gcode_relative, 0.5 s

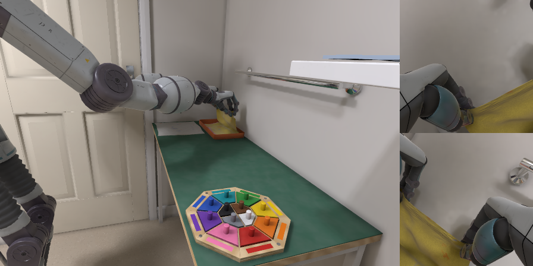R 949 91 868, 56 10 -82, 81 15 57, 0, tips 20 49 153, 27 64 155, 6 62 154. L 970 287 866, 56 0 -83, -83 -2 -56, 0, tips 22 -51 154, 33 -64 155, 7 -60 154. Base. Camera 355 -900 1128, 37 87 -31, 92 -38 3

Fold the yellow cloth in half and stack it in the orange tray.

T1 G91 G1 X6.8 Y-1.0 Z-10.0 A0.3 B-0.8 C0.1 S0.4
T2 G91 G1 X8.3 Y-1.0 Z-10.3 A0.3 B-1.0 C0.2 S0.0
